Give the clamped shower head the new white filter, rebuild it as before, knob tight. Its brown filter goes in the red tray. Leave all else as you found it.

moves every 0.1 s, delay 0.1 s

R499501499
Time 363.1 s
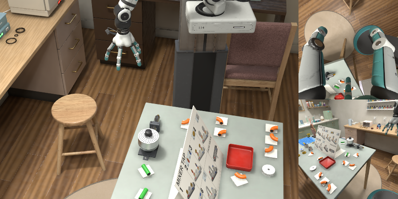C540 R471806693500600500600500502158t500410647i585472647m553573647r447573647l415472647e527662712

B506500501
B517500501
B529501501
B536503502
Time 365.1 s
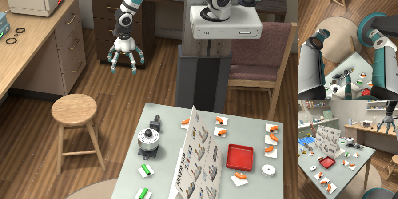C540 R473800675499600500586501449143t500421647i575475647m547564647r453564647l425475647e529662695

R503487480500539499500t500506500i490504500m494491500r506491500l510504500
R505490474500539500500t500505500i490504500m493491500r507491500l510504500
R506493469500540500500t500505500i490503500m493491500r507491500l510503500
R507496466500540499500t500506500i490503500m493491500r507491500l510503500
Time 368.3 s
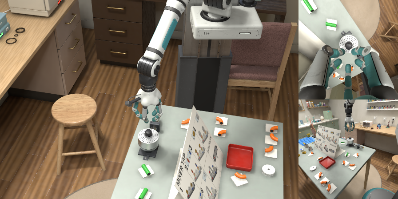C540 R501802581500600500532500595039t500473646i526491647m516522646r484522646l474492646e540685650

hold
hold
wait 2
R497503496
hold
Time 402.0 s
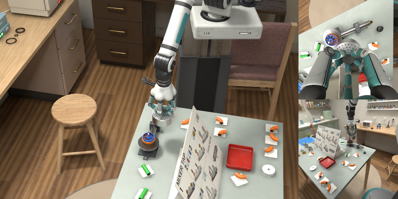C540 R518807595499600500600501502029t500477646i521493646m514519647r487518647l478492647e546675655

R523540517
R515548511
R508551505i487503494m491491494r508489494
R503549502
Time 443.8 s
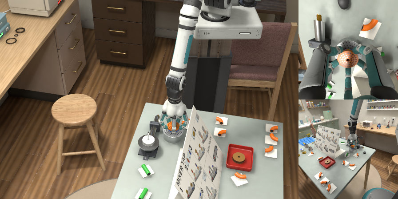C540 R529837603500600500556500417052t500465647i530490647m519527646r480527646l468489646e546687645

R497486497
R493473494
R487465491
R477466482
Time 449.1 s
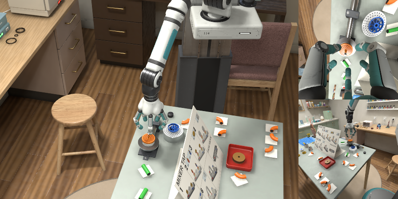C540 R507816586500600500556500417068t500458647i540487646m525534646r475534646l460487647e541685649

R541505530i501500500
R540511529t500503499i497501499m498497499r502497499l504501499
R535515525t500501500i500500501m499500500r501500500l501500500
R523517516t500501500i499500500m499499500r501499500l502501500
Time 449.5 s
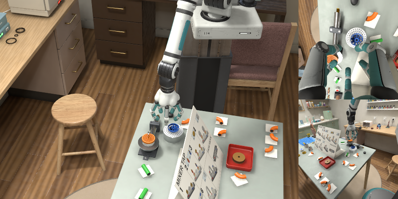C540 R522817598499600500556500417065t500460646i538488646m524533646r476533646l462487646e547677652

R511517507t500504499i495501499m497496499r503496499l505502499
R503511501t500500501i499500500m500500501r500500501l500500501
R499505499t500503499i495502499m498496499r503497499l504501499
Rt500498501i502499501m501501501r499502501l497499501
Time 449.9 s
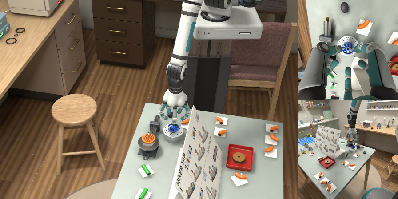C540 R529823603500600500556500417059t500462646i535488646m522531646r478530646l465489646e549677651

hold
R498503498i503499501m501502501
R498507498
R498513499
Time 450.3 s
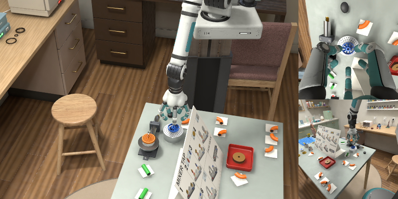C540 R529823603500600500556500417061t500461647i537488646m523531647r477532646l463488647e548678651

R499521499500501500500
R499528499
R499529499500501500500
R498525499t500502500i499501500m499498500r501499500l502501500
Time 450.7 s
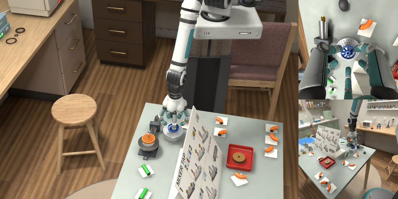C540 R529833603500600500555500416062t500461647i537488646m523531647r477532646l463488647e546685647

R498519498500501500500t500505500i496502500m497496500r503496500l505502500
R499514499t500505500
R499508499t500505500i495501500m497496500r503496500l505502500
R499504499500499500500t500505500i495501500m497496500r503496500l505501500
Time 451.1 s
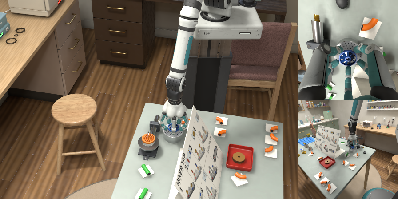C540 R529839603500600500554500416052t500466647i533490646m520528647r480528646l467490647e545689644

R498502498500498500500t500505500i495501500m497496500r503496500l505501500
Rt500501500i495501500m497496500r503496500l505501500
R498502498500499500500i495502500m500500499r499500500l501500500
Ri495502500m500500499
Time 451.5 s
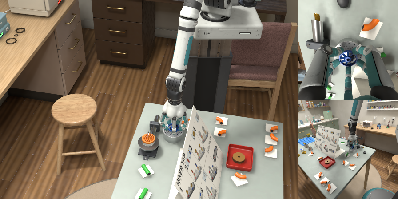C540 R529839603500600500556500417048t500468647i529490647m519525647r482526647l470490647e545689644

Rt500506498i497502498m496495498r503495498l506502498
Rt500508497i494502497m494491497r507491496l510504496
R499502499m494491497
Ri494502497
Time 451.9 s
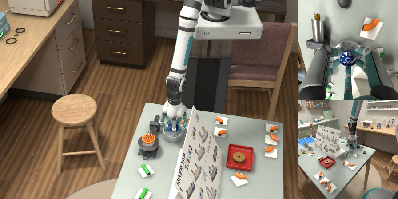C540 R529839603500600500556500417046t500469647i528491646m518525647r482526647l471491647e545689644

R499498499m494493497r505492497
R498491498
R496479496
R492466494
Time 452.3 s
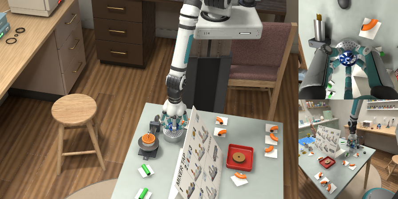C540 R529834603500600500556500417046t500469647i527491646m518525647r482526647l471491647e546685646

R484461488
R474464480
R465475473
R459488467
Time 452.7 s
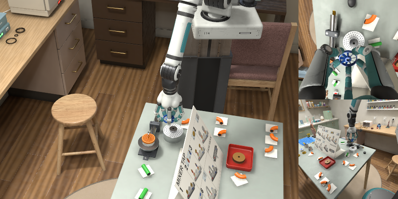C540 R519818596500600500556500417046t500469647i527491646m518525647r482526647l471491647e545680651

R457499466
R458505468
R467509474
R479513483
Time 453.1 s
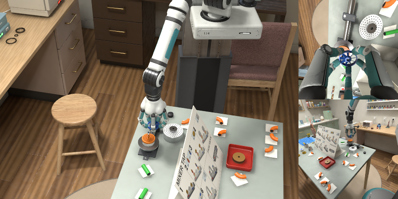C540 R503819583500600500556500417046t500469647i527491646m518525647r482526647l471491647e538692646

R490512491
R496507496
hold
Rm493493497r504491497
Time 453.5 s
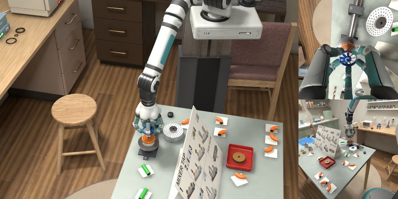C540 R501821581500600500556500417046t500469647i527491646m518525647r482526647l471491647e536695645

hold
R498504498
R498507498
R498510498
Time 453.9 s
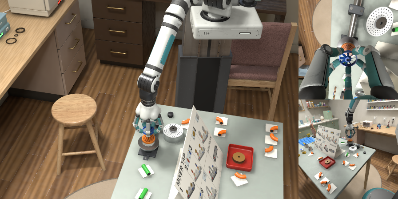C540 R501822582500600500556500417046t500469647i527491646m518525647r481526647l471491647e536696645

R498511498
R499508498
R499504498
hold
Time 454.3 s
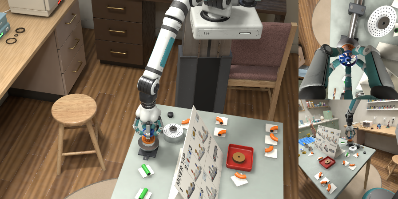C540 R501825582500600500556500417046t500469647i527491646m518525647r481526647l471491647e536697644

R498502498
hold
R498505498
R498509498
R498513498
R498516498
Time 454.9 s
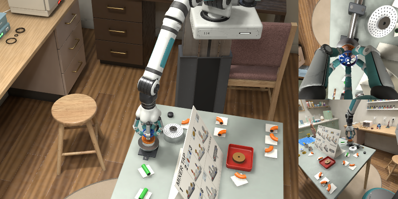C540 R501826582500600500556500417046t500469647i527491646m518525647r481526647l471491647e535699644

R498516498
R498513497
R499509497t500503499i497501499m497496498r503496498l505502498
Rt500501500i499500500m500499500r500499500l501500500
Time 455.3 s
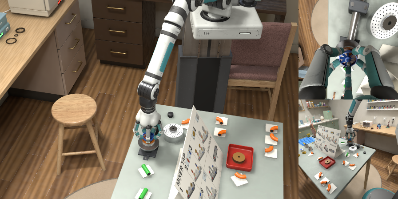C540 R501832582500600500556500417046t500469647i527491646m518525647r481526647l471491647e535702643

R498502498t500499500i501500500m500501500r500501500l499500500
Rm500501500r499501500
Rt500499500i501500500m500501500l499500500
Rt500499500i501500500m501501500r499501500l499500500
Rt500495500i505498500m503504500r497503500l495498500
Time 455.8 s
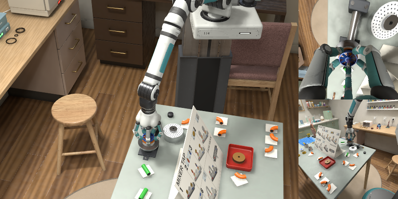C540 R501832582500600500556500417050t500467647i529491646m519527647r480528647l469490647e535702643

Ri506498500l495498499
hold
hold
Ri502499500m501500499r500500499
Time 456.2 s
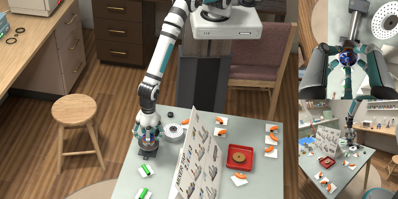C540 R501832582500600500556500417059t500463647i534489646m521531647r478530647l464488646e535702643

hold
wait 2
R499497498t500497499i503499500m502503500r498503500l498499500
R499490498
R498479498t500497500
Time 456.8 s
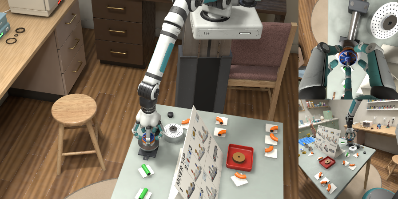C540 R501829582500600500556500417063t500461646i537488646m523532646r477532646l463488646e535700643

R499473498l499500500
R503471501
R510475507t500501500i499501500m499499500r501499500l501501500
R522484515t500505500i496502500m497496500r503496500l504502500
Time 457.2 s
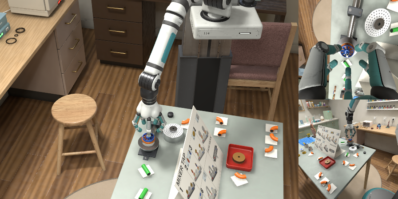C540 R503817583499600500556500417065t500459647i538487646m524533646r476533646l462488646e538690647

R533494523m495493500r505493500
R539503529t500505500i496501500m497496500r503496500l504501500
R540508530t500505500i496501500m497496500r503496500l504501500
R537515527t500505500i496501500m498497500r502497500l504501500
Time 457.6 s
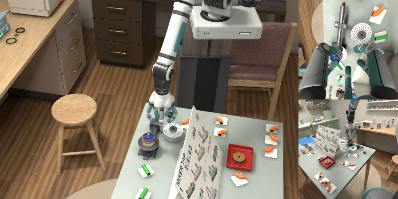C540 R519816596499600499556500417052t500465647i534489646m520528646r480527646l466489646e545679652

R532520522i496501500l504501500
R520521514t500503499i495501499m497496499r503496499l505501499
R508519506t500501500i499500500m500499500r501499500l501500500
R501512501i499500500l501500500
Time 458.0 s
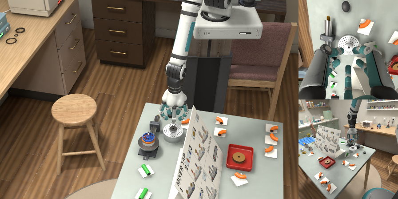C540 R529824603499600500556500417044t500470646i529490646m517524646r483524646l471490646e548678651

R499505498
hold
hold
R498507498
R498514498500501500500
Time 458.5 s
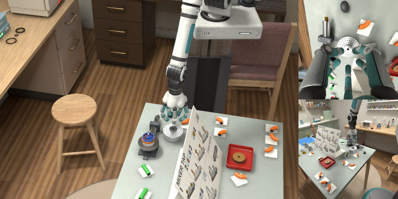C540 R529825603500600500556500417045t500469647i530490646m518524646r482524646l471490646e548679650

R498522499
R498527499500501500500
R499529499
R499526498500501500500t500502500m499499500r501499500
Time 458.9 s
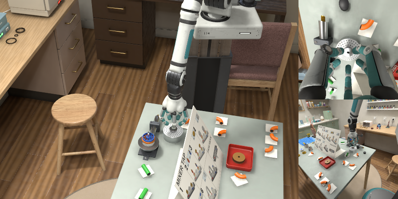C540 R529834603500600500555500416045t500469647i529490646m518524646r482524646l471490646e546686646

R499519498t500505500i496501500m497497500r503496500l504501500
R498513499500501500500
R498508499500500500500t500505500i496502500m497496500r503496500l504502500
R498504498500499500500t500505500i496502500m497496500r503496500l504502500
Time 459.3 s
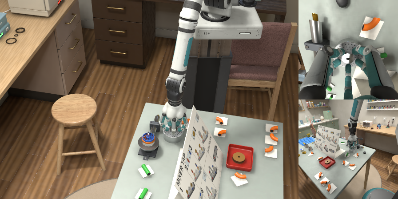C540 R529841603500600500554500416037t500474647i527491646m516522646r485521646l474491646e545690644

R499502498t500505500i496502500m497496500r503496500l504502500
R499502499501498500500t500500499i496501500m497496500r500499500l504501500
Rt500499499i496501500m500500499r500500499l504501500
Ri496501500m500500499l500499500
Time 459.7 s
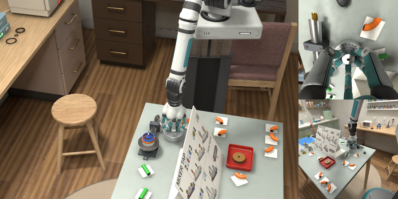C540 R529841603500600500556500417033t500475647i523493646m514520647r486520647l477493647e545690643

Rt500503499i499501499m498497499r502497499l502501499
Rt500506498i494502497m495492497r505493497l507502497
Rt500509496i490503494m492489494r508489494l512504494
Rt500509496i488504494m492488494r508489494l512504494
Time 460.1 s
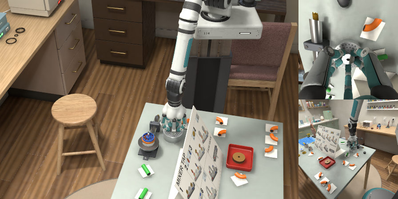C540 R529841603500600500556500417031t500476646i521493646m513519647r486519646l478493646e545690643

Rt500509496m492489494
Ri489504495
Ri490504495
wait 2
R499494499
R499484499
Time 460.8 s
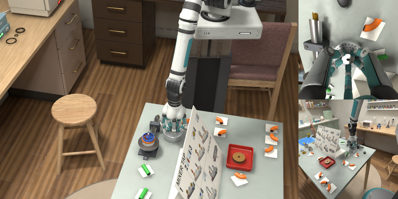C540 R529841603500600500556500417030t500476646i521493646m513518646r487519646l479493646e545690643

R499470498
R498459498
R494451495
R489450492
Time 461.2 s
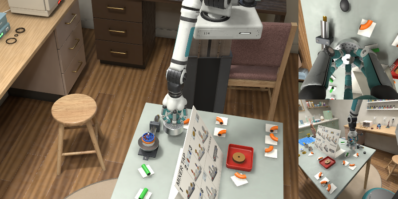C540 R529823603499600500556500417030t500476646i521493646m513518646r487519646l479493646e548678651

R479457484
R470467476
R462481469
R457493466
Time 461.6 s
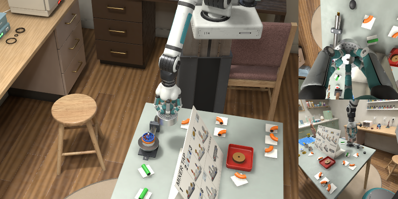C540 R517807594500600500556500417030t500476646i521493646m513518646r487519646l479493646e546675655

R457502467
R461506470
R473511478
R485513487
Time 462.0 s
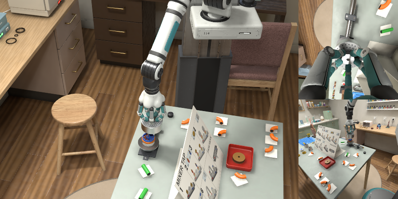C540 R502809583500600501556501417030t500476646i521493646m513518646r487519646l479493646e539687649

R493510494
Rm493488493r506489494l511503494
hold
hold
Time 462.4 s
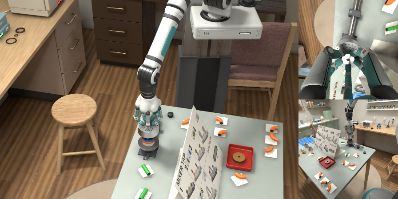C540 R501811582500600500556501417030t500476646i521493646m513518646r487518646l479492646e538689648

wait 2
R499502497
hold
R498501497i491503496l511503495
hold
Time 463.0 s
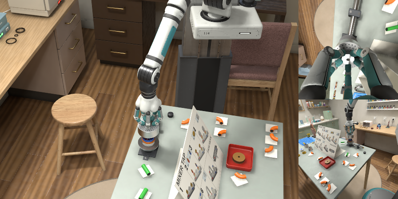C540 R501811581500600500556501417030t500476646i521493646m513518646r486518646l479492646e538689648

hold
hold
R499509497
R499516497
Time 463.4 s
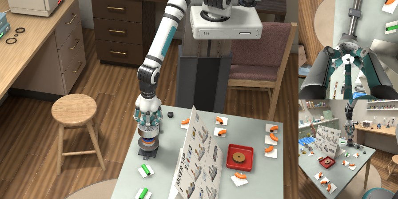C540 R501812581500600500556500417030t500476646i521493646m513518646r487518646l479492646e538690648

R498523497
R498526497
R498521498
R499514498
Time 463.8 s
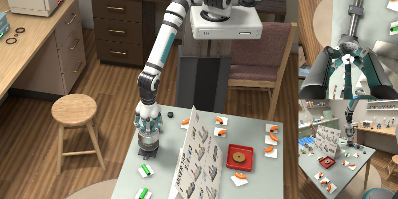C540 R501821581500600501556501417030t500476646i521493646m513518646r487518646l479492646e537695645

R498509498
R499509498
hold
hold
